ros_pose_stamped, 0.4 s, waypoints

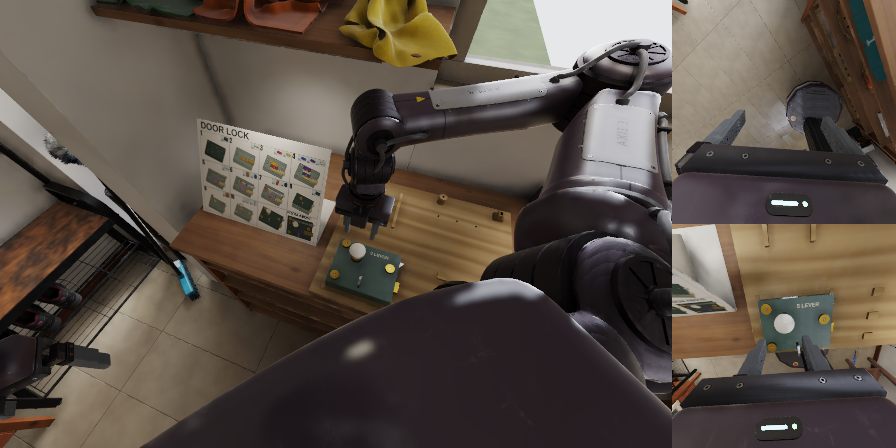R 365 -248 198, 0 0 -100, -76 -65 0, 51. L 333 311 264, 0 0 -100, 0 -100 0, 110. Base. Head -30 56. Camera 116 -36 697, 49 -28 -83, -50 -86 0
right_pose: {position: {x: 0.3654, y: -0.2485, z: 0.1978}, orientation: {x: 0.907, y: -0.421, z: 0.002, w: 0.000}}
right_gripper: {position: 0.0507}
left_pose: {position: {x: 0.3327, y: 0.3108, z: 0.2639}, orientation: {x: 1.000, y: 0.000, z: -0.001, w: 0.001}}
left_gripper: {position: 0.1100}
base: {forward: 0.0000, left: 0.0000, turn_left: 0.000}
head: {pan: -0.527, tilt: 0.969}

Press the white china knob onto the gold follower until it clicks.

right_pose: {position: {x: 0.3693, y: -0.2218, z: 0.1928}, orientation: {x: 0.906, y: -0.423, z: 0.001, w: 0.001}}
right_gripper: {position: 0.0697}
left_pose: {position: {x: 0.3323, y: 0.3102, z: 0.2637}, orientation: {x: 1.000, y: 0.000, z: -0.001, w: 0.001}}
base: {forward: -0.0001, left: 0.0000, turn_left: 0.001}
head: {pan: -0.525, tilt: 0.969}
